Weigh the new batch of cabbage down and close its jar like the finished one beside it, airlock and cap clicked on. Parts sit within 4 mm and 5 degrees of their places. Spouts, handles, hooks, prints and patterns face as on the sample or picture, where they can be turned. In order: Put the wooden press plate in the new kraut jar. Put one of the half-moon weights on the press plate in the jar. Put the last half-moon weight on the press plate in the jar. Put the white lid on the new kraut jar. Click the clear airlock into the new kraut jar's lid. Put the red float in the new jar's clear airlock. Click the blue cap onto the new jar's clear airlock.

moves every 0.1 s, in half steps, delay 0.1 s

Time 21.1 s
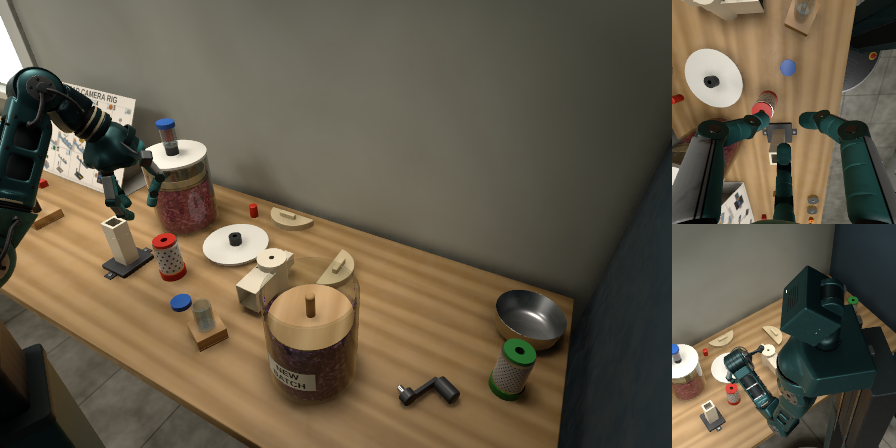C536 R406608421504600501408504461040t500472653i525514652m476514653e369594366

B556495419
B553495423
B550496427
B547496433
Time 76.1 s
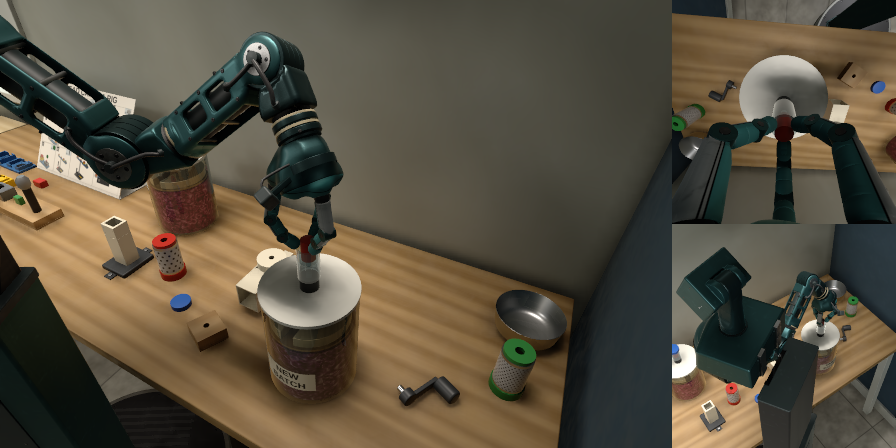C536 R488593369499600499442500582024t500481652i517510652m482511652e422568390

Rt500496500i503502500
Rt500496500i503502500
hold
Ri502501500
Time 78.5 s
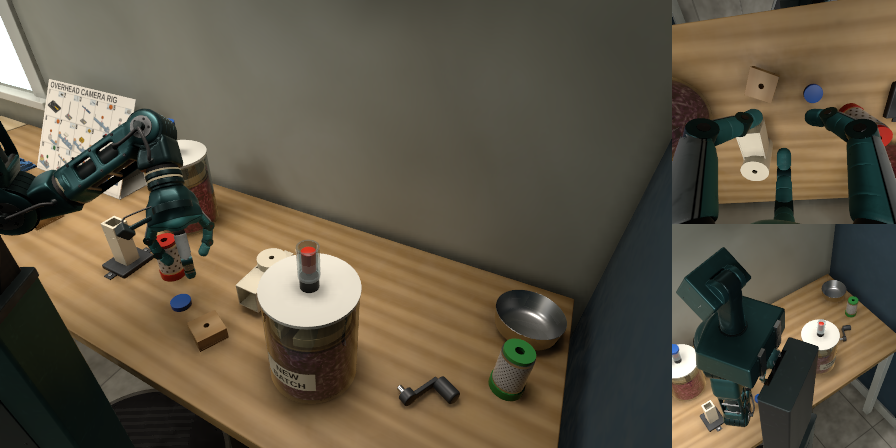C536 R422635402501600499460502592057t500463652i531518652m469518652e357596396

R444590535502508501500
R456594528502508501500
R472582518502508501500
R487560509502506501500
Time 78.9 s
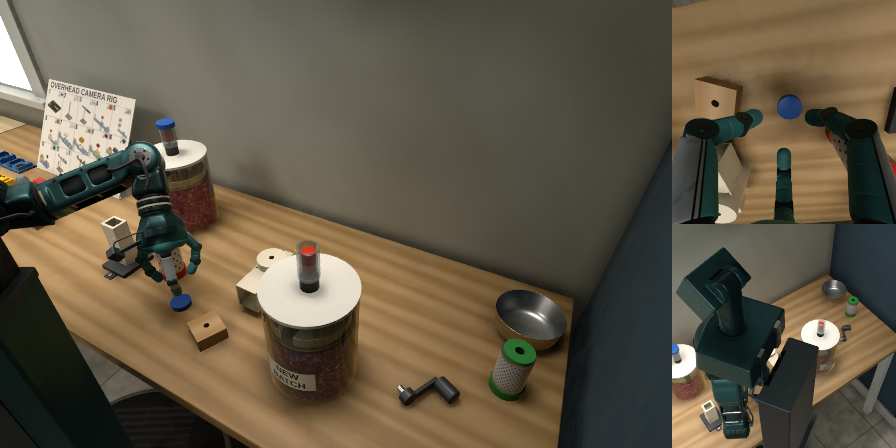C536 R415651407500600499464501593057t500463652i531518652m469518652e351595392

R496532505
hold
hold
hold
hold
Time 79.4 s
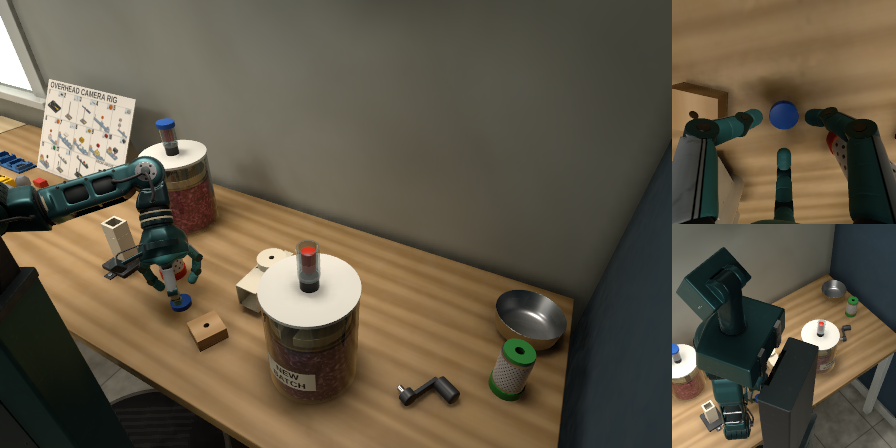C536 R414655408500600500465500594057t500463652i531518652m469518652e351595392

R501516498
R501530498t500502500i498499500m502499500
R500540500t500507500i493496500m507496500
R499538502t500501500i498499500m502499500
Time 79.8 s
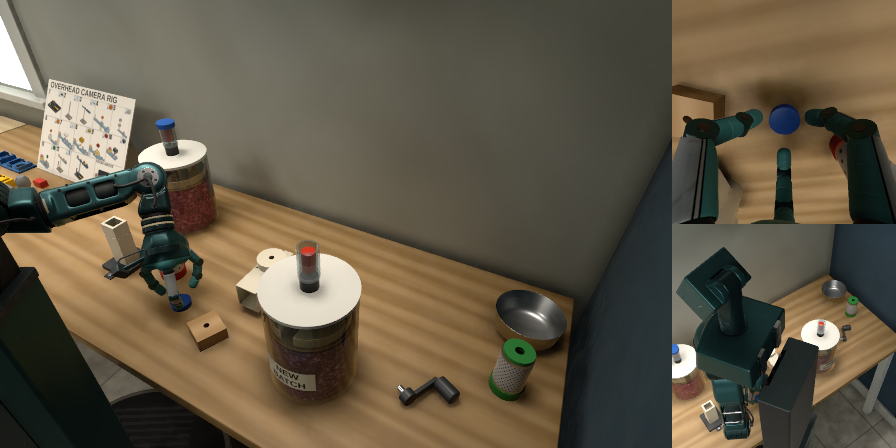C536 R414661408500600500465500594049t500467652i528516652m472516652e351595392

R499532502t500508498i489494497m511494497
R500522500t500502500i498499500m502499500
Rt500503501i497498501m503498501
Rt500501500i498499500m502499500
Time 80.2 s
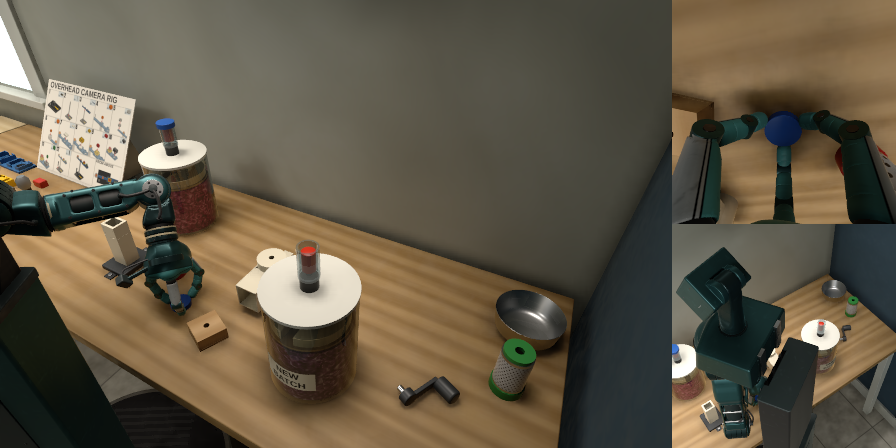C536 R414665408500600500465500594042t500470652i524514652m476514651e352595392

Rt500510497i487492495m513493495
R500504500t500518492i478487488m522487488
Rt500519492i476486487m524486487
hold
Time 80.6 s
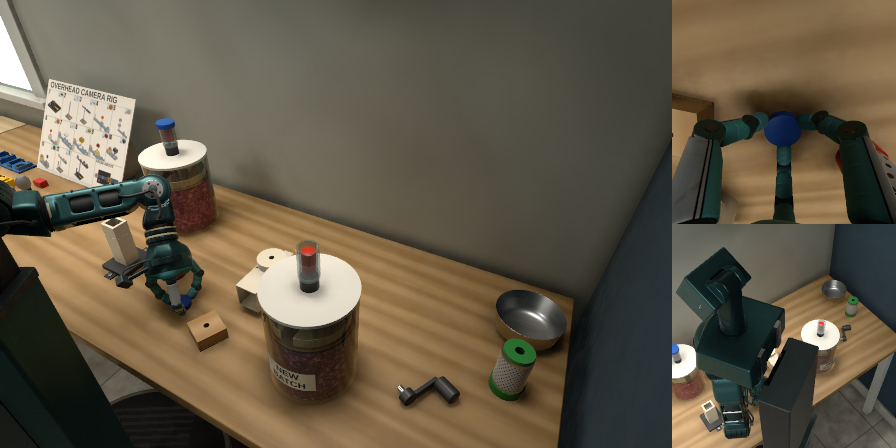C536 R414665407500600500466500594037t500471651i523513651m478513651e351595392

Rm522487488
hold
R500498500
R500480500
R503456499
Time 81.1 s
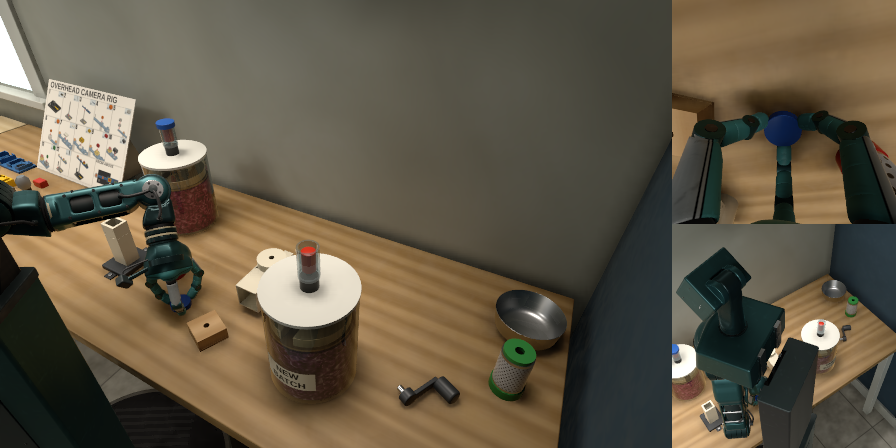C536 R414663408500600500465500594037t500471651i523513651m478513651e351595392

R512426494500498500500
R521408488500494500500
R535400481498492499500
R548404474498494499500
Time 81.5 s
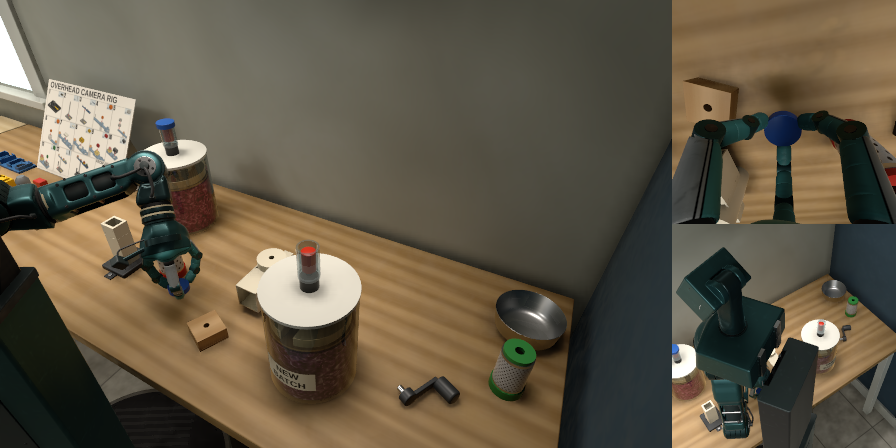C536 R419644405501600499462501592037t500471651i523513651m478513651e352595393

R559410468498494499500
R565416465498494499500
R571420463498494499500
R572422461498494499500
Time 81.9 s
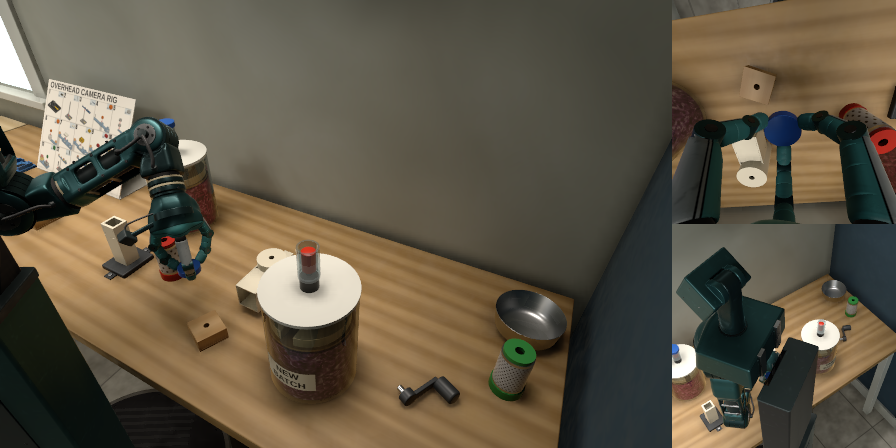C536 R433627397501600499458501591037t500471651i523513651m478513651e364596398

R573424462498494499500
R573426462498494499500
R576426461498494499500
R576426461499496497500
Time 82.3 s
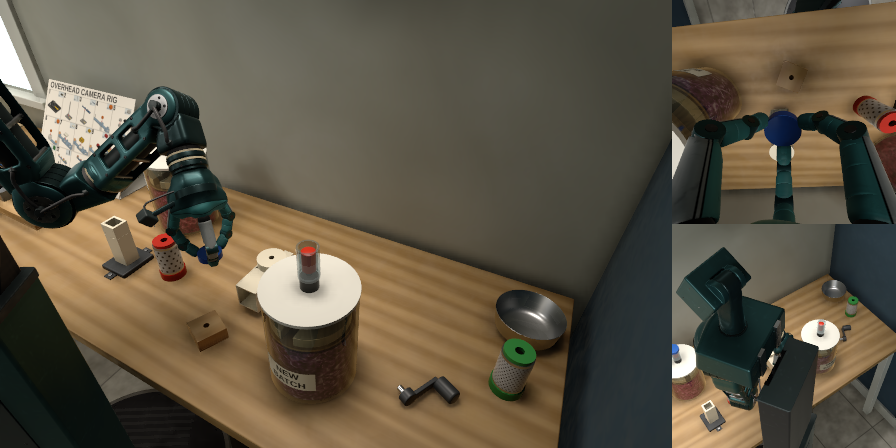C536 R448612389502600498454502589037t500471651i523513651m478513651e382592400

R576426461497496496500
R574426460
R576428461
R579430460
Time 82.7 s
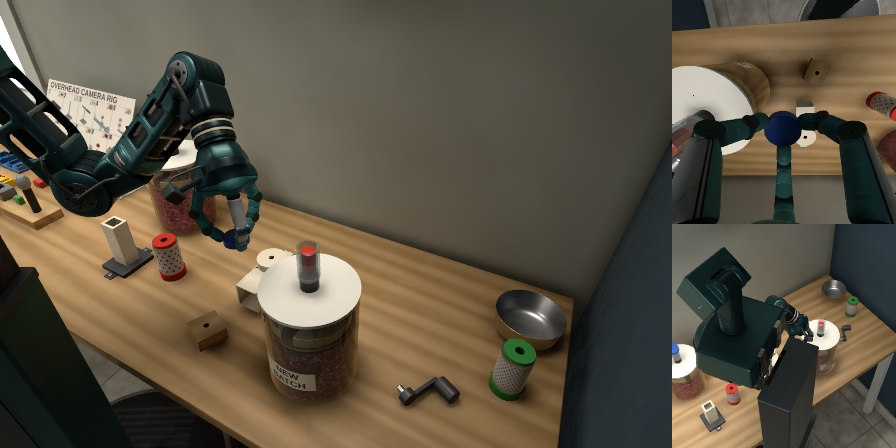C536 R462598382503600497453504588037t500471651i523513651m478513651e402585398

R581434459500504500500
R586442459502508501500i478486487
R589462458502512501500i478486487
R588486460504516502500i478486487
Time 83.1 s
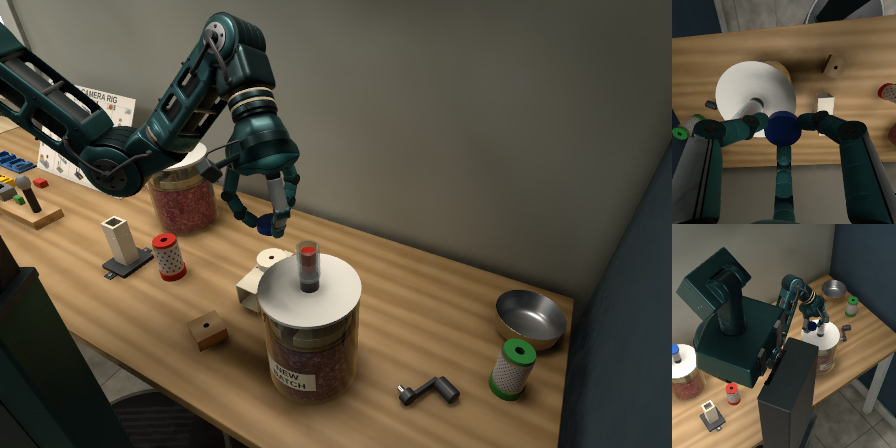C536 R479587373501600498457502590037t500471651i523513651m478513651e419571393

R563510470504516502500i478486488
R537522482502512501500i478486488
R514520493i478486488
R504508500499504497500i478486488
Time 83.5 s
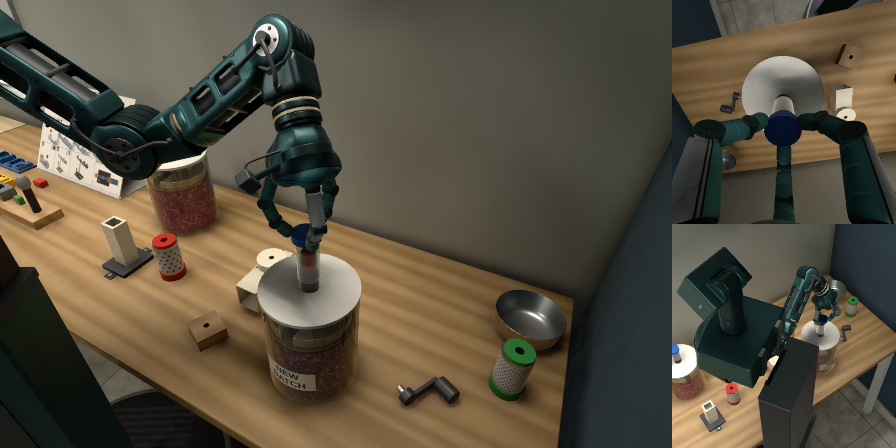C536 R488590369500600500465500594037t500471651i523513651m478513651e425565391

Ri478485488
Ri478485488
Ri478485488
R499500502499500497500i478485488
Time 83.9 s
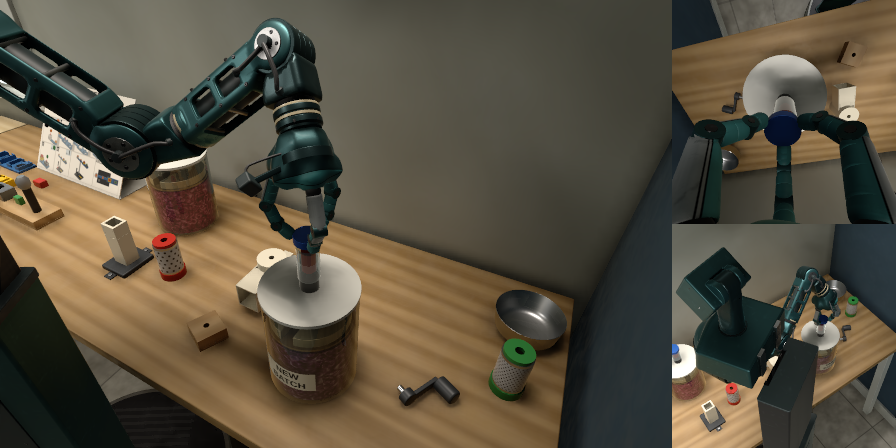C536 R488590369501600500466501594037t500471651i523513651m478513651e425565391

R497502505i478485488
R496502505497500496500i478485488m521487489
R496504505497500496500i478485488
R498508504i478485488
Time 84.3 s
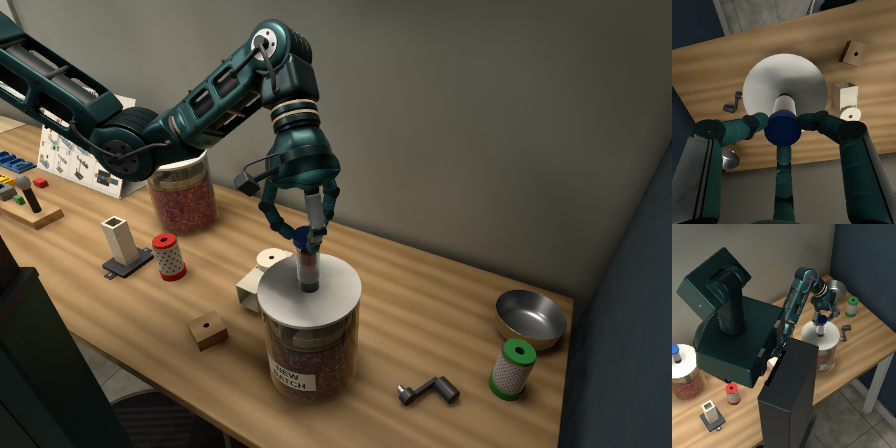C536 R488591370503600498466503594037t500471651i523513651m478513651e423567392

R499510502i478485488
R500514500i478485488
R500516500i478485488
R500516500501500498500i478485488
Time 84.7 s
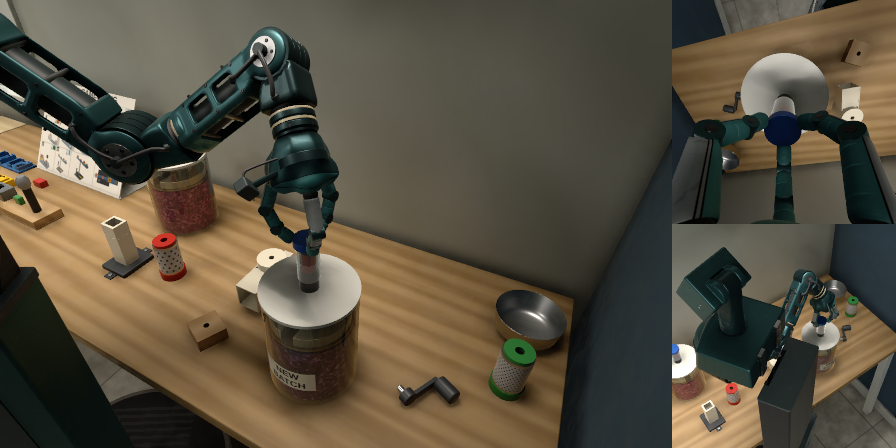C536 R488594370503600498466503594037t500471651i523513651m478513651e422568392

R500514500i479485488
Ri479485488m521487488
Ri479485488m521487488
R500510500i479485488m522487488
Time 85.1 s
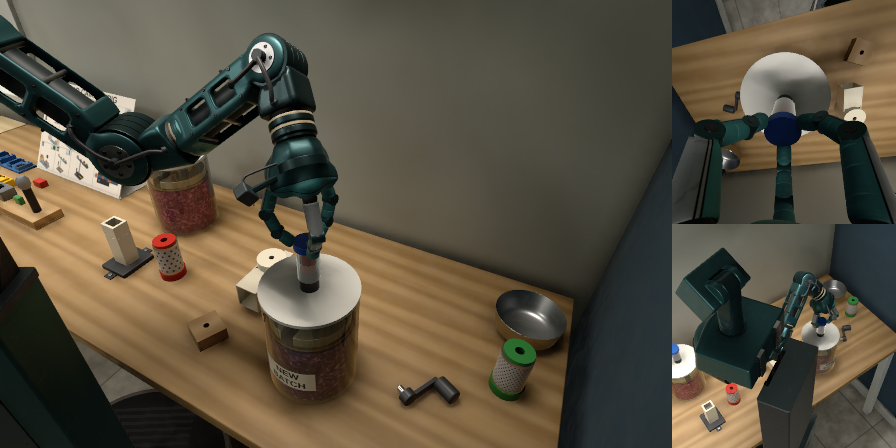C536 R488594370504600498466503594037t500472651i522513650m478513651e422568392

Ri479485488m522487488
R498506499i479485488m522487488
R498494499i479485488m522487488
R500482500i479485488m522487488
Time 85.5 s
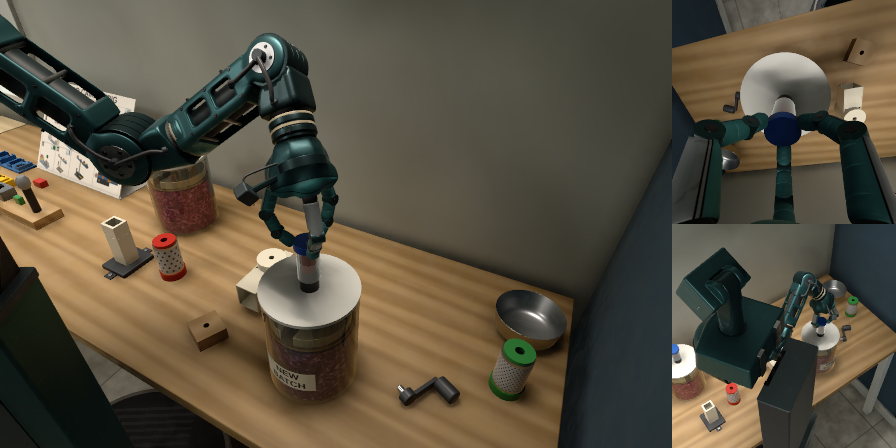C536 R488594370504600498466503594037t500471651i522513651m478513651e422568392

R500482500t500518492i479485488m522487488
R500490500i479485488
Ri479485488
Ri479485488m522487488
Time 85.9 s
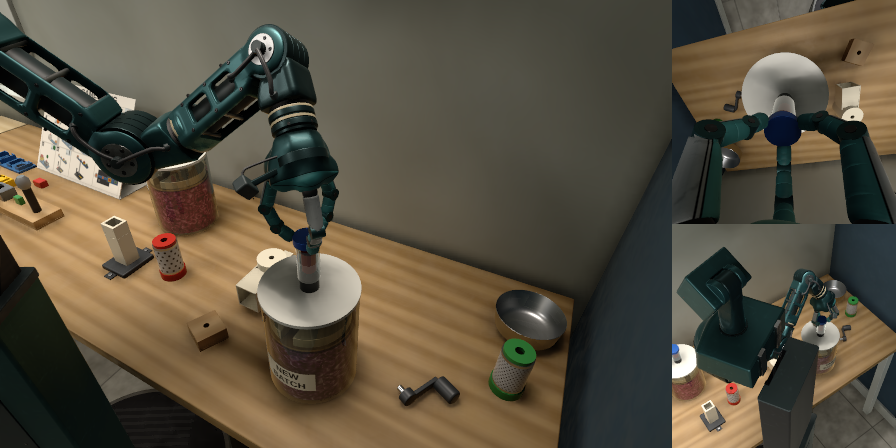C536 R488591370504600498466503594037t500471651i522513651m478513651e423567392

Ri479485488m522487488
R501506498i479485488m522487488
R501514498501500498500i479485488m522486488
R498518499i479485488m522486488
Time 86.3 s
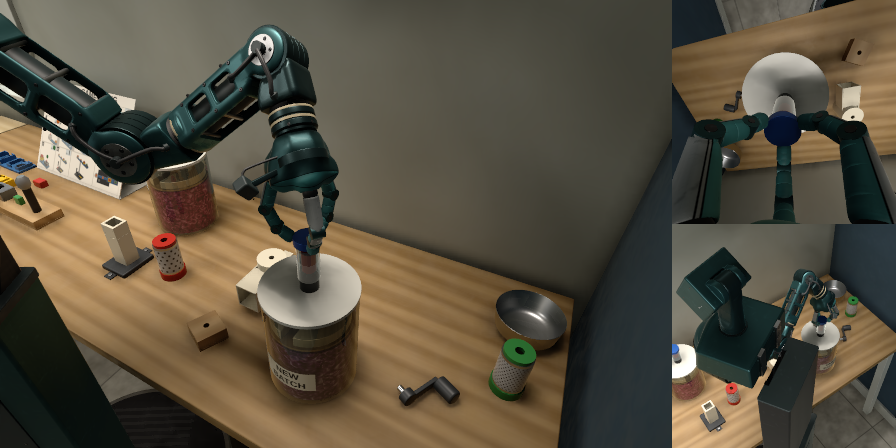C536 R488593370505600499466503594037t500471651i522513651m478513651e422568392

R498516499i479485488m522486488
R498510499i479485488m521486488
Ri479485489m521486488
Ri479485489m522486488
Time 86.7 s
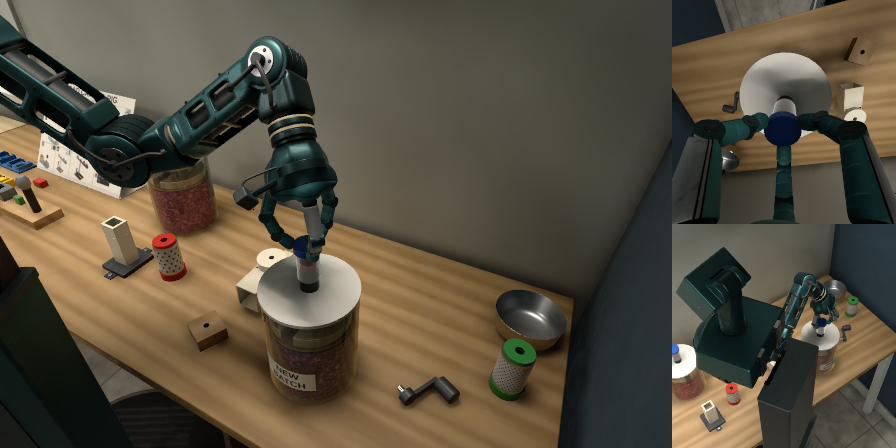C536 R488595369505600499466503594037t500471651i523513651m478513651e421569392

Ri479485488m522486488
R499500502t500522490i475482484m526484484
R499506502t500528485i467478476m533480476
R500512500t500529484i466477475m534479475
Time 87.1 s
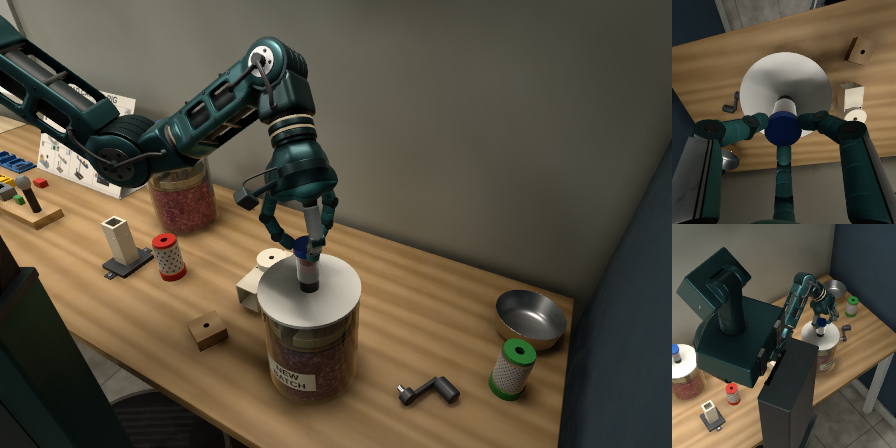C536 R488595370505600499466503594037t500472651i523513651m478512651e421569392

R500516500i466477475
R500520500i466477476m533480476
R500526500t500529485i466477476m533480477
R500530500i466477476m533480476
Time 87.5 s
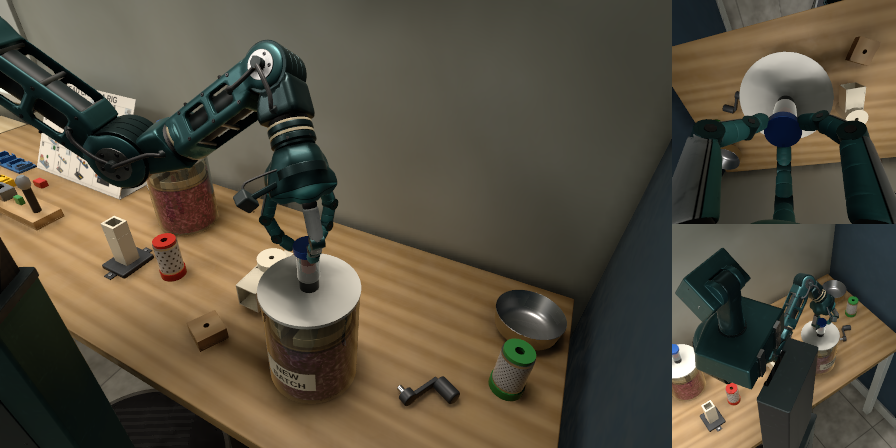C536 R488596369506600498466503594036t500472650i522513650m479512650e421569392

hold
R500528500
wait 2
R500514500
R500504500
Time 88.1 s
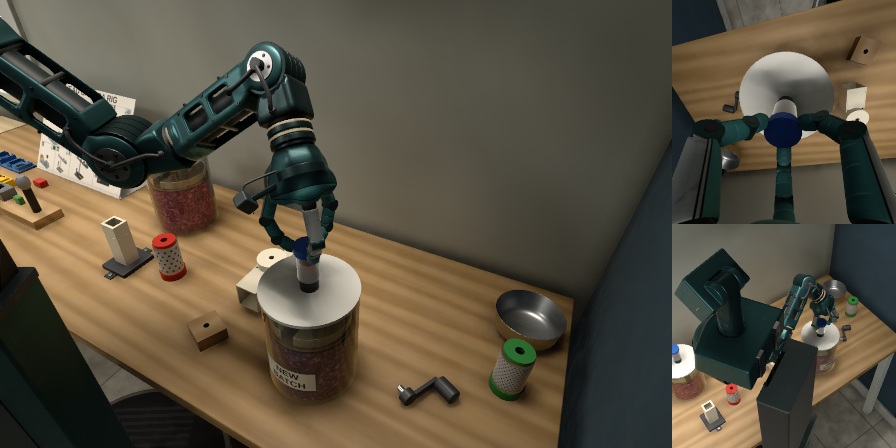C536 R488596370505600499466503594036t500472650i522513650m479512650e421569392

R500502500
R498502499t500522490i472484484m527484484
R498500499t500508497i489494496m510494496
Rt500499500i499500500m500500501
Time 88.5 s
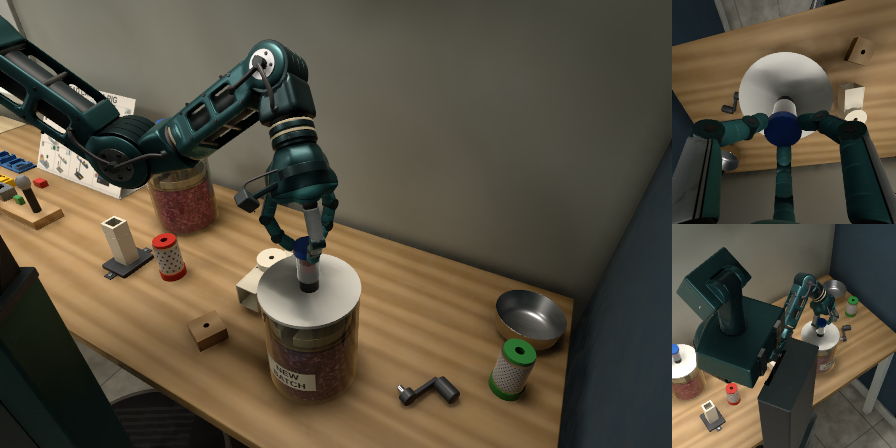C536 R488596370505600499466503594037t500471651i522513650m478513651e421569392

R499500497t500499500i501500500m499500500
Rt500499500i501501500m499500500
Rt500499500i501501500m499501499
R500498500t500494500i506503500m494503500
R500482500t500486501i514508501m486508501
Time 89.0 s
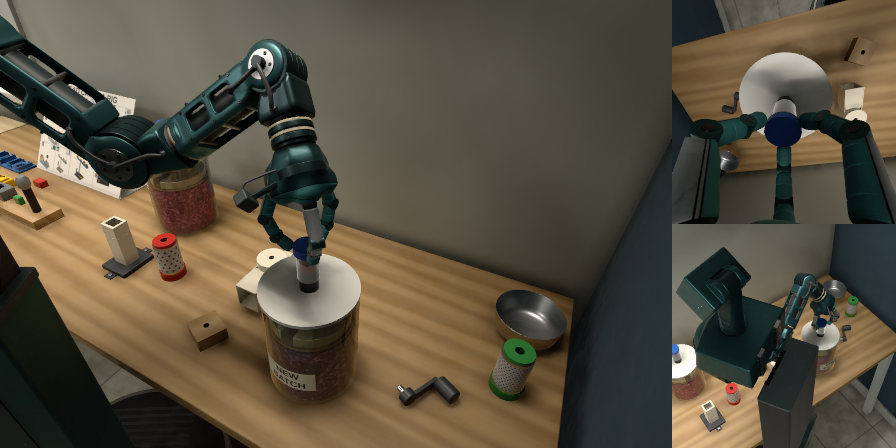C536 R488596369505600499466503594044t500468651i526515651m475515651e421569392

R500462500t500482501i518510501m481511501
R495438502t500480501i519511501m481511501
R485426504t500481501i517510501m482510501
R465430508t500481500i517510500m484509500
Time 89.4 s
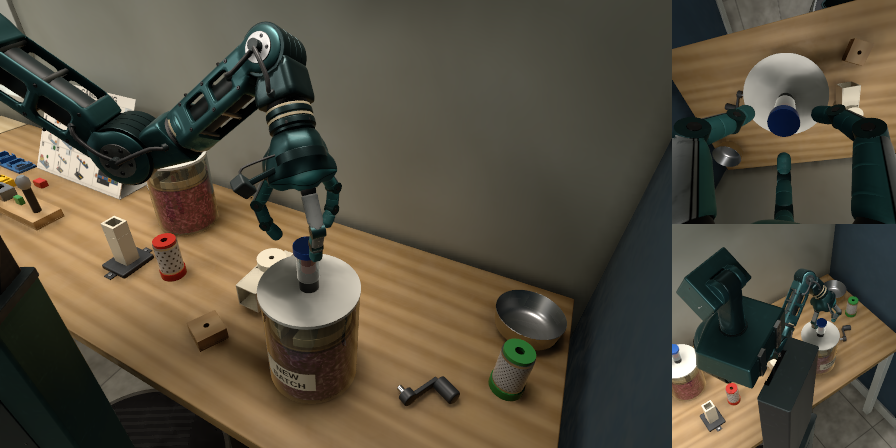C536 R487587369505600499466503594086t500448652i544525652m456525652e424566391

R448446511t500482500i516509500m484509500
R447470510t500482500i516509500m484509500
R463488507t500484501i516509500m483510500
R483500503i512507500
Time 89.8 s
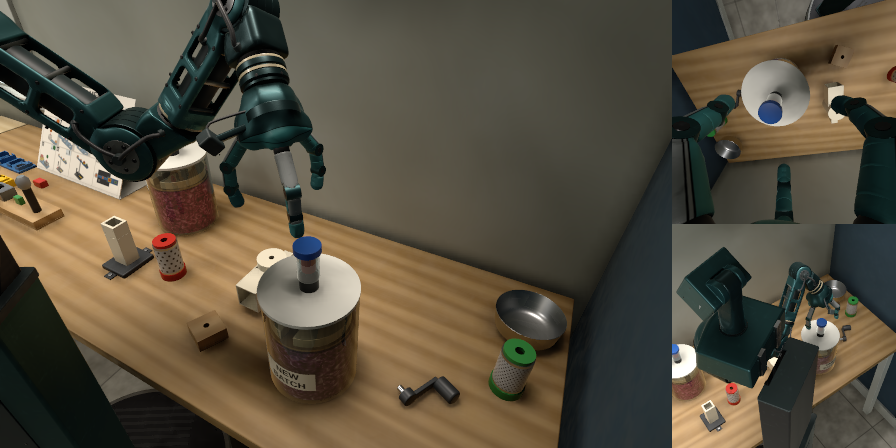C536 R477577371505600499466503594138t500421653i566538653m434538653e423568392

Rt500493500
Rt500498499
hold
R498500499
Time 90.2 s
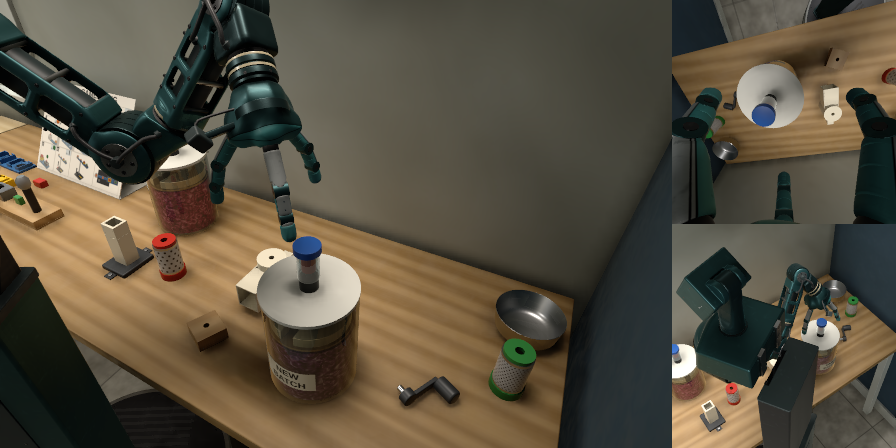C536 R477577372505600499466503594148t500416653i573542653m427542653e423568392

hold
hold
hold
hold
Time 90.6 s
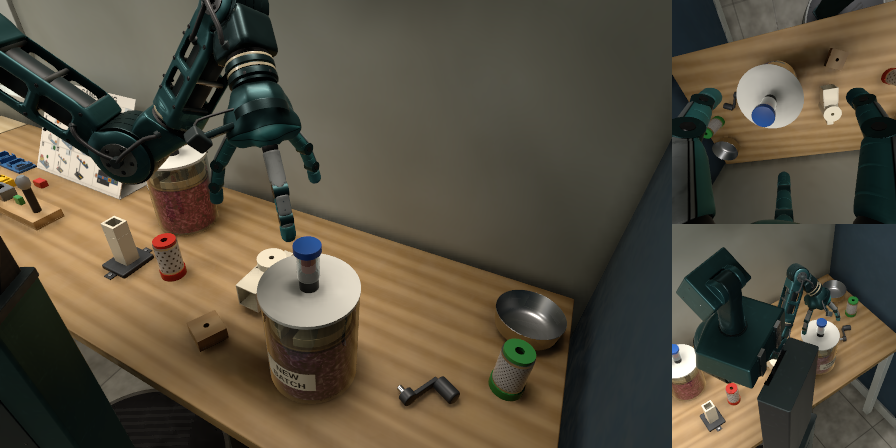C536 R477577372505600499466503594148t500416652i573542653m427542653e422568392

hold
hold
hold
hold
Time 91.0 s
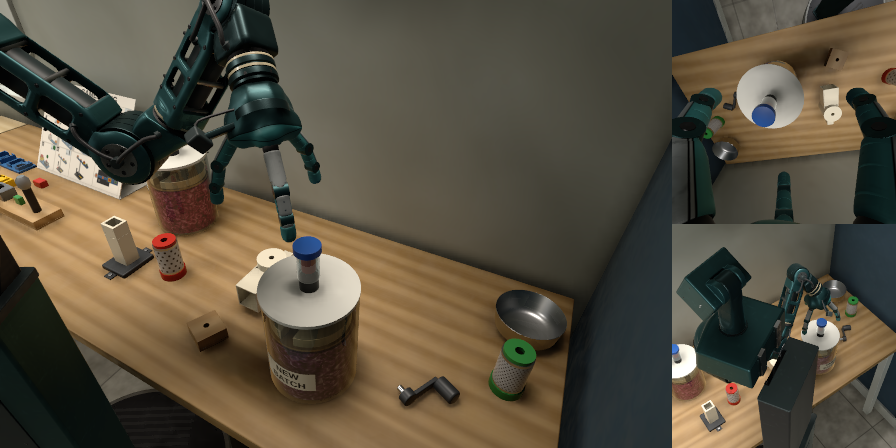C536 R477577372505600499466503594148t500416652i573542653m427542653e422568392

hold
hold
hold
hold
